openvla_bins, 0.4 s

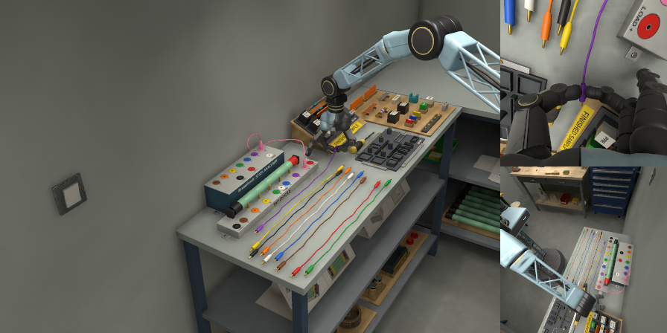R 328 -62 2084, 7 84 53, -95 -10 28, 3, tips 0 -15 157, 30 100 174, 0 11 159, -30 102 174. Base. Camera 1099, -7 -85 -52

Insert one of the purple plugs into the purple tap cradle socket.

126 122 122 136 123 132 0 128 128 128 128 128 128 128 128 128 128 125 129 128 128 128
